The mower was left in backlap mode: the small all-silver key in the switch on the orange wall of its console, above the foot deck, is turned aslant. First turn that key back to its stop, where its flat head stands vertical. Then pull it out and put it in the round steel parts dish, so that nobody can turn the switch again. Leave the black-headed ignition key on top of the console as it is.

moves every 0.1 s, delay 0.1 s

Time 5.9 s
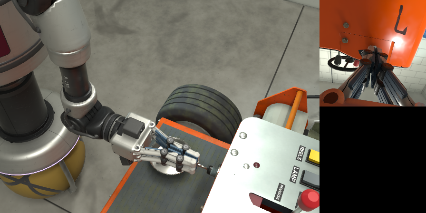C550 R513650342589500455545493589001e453568372

R491519523498496509500
R496531532498494516500
R500539539499492521500
R503544542499490525500
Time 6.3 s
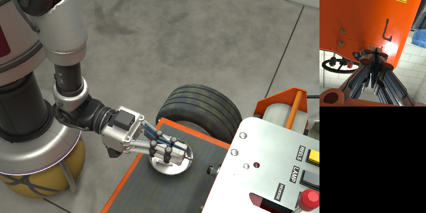C550 R508657351591510459541500591001e454568374

R506545542499490526500
R506545542498490525500
R506544542498489523500
R505544542498488522500
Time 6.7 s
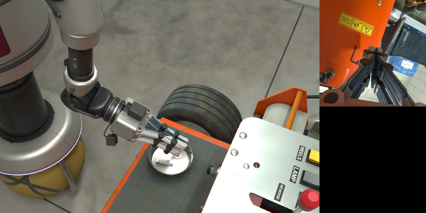C550 R510675368586541471526514596001e461567383

R506545542498488522500
R505545542498488523500
R505545542498489524500
R504544542497489523500
